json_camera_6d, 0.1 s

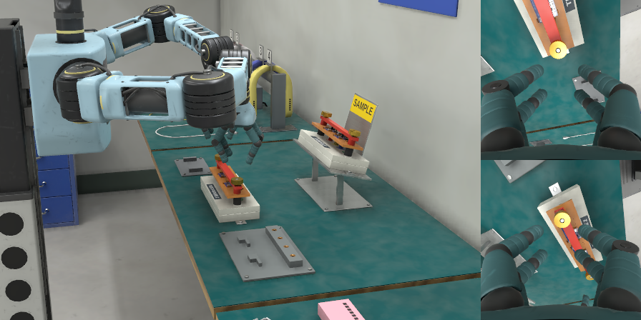R -4 -12 1566, 3 91 41, -98 -6 19, 41, tips 19 -29 131, 19 29 131, -19 27 130, -19 -27 131. L -55 -76 1759, 1 91 41, -99 -3 11, 41, tips 19 28 131, 19 -29 131, -19 -27 131, -19 27 131. Base. Camera 1436, 0 -95 -31
{"right": {"position": [-0.004, -0.012, 1.566], "rotation": [-0.194, 0.405, -0.894, -0.981, -0.055, 0.187], "gripper": 0.041, "thumb": [0.019, -0.029, 0.131], "index": [0.019, 0.029, 0.131], "middle": [-0.019, 0.027, 0.130], "ring": [-0.019, -0.027, 0.131]}, "left": {"position": [-0.055, -0.076, 1.759], "rotation": [-0.113, 0.404, -0.908, -0.993, -0.034, 0.109], "gripper": 0.041, "thumb": [0.019, 0.028, 0.131], "index": [0.019, -0.029, 0.131], "middle": [-0.019, -0.027, 0.131], "ring": [-0.019, 0.027, 0.131]}, "base": [0.000, 0.000, 0.000]}

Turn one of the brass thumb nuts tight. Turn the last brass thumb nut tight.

{"right": {"position": [-0.017, -0.025, 1.518], "rotation": [-0.002, 0.403, -0.915, -1.000, 0.005, 0.005], "gripper": 0.041, "thumb": [0.019, -0.029, 0.131], "index": [0.019, 0.029, 0.131], "middle": [-0.019, 0.027, 0.130], "ring": [-0.019, -0.027, 0.130]}, "left": {"position": [-0.084, -0.111, 1.781], "rotation": [0.077, 0.405, -0.911, -0.997, 0.024, -0.074], "gripper": 0.041, "thumb": [0.019, 0.028, 0.131], "index": [0.019, -0.029, 0.130], "middle": [-0.019, -0.028, 0.131], "ring": [-0.019, 0.028, 0.131]}, "base": [0.000, 0.000, 0.000]}
